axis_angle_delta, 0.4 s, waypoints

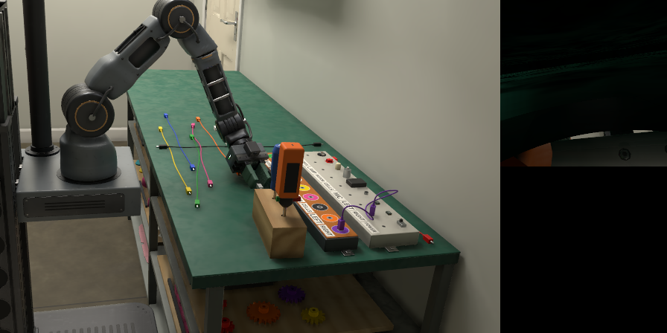R 482 -105 23, 22 -84 -50, 97 26 -1, 27. Base. Camera 41 -1372 576, 29 89 -36, 96 -28 8

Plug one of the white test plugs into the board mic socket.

position: 0.0 0.0 -0.2; rotation: -0.01 -0.55 0.83 0.5; gripper: 0.0
base: 0.0 0.0 0.0
